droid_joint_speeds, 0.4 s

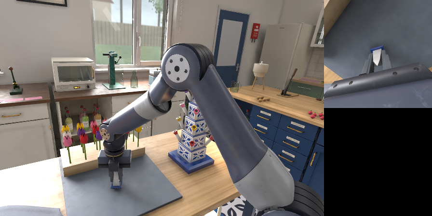R joints -19 49 79 -8 48 56, 560 151 49, 11 -7 -99, -52 -85 0, 22. Torso joints 584. Base. Camera -6 386 553, 75 -57 -34, -59 -80 5

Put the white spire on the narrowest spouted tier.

[0.03, -0.16, 0.01, 0.02, 0.14, -0.08, 0.91, 0.000, 0.000, 0.000, 0.000]
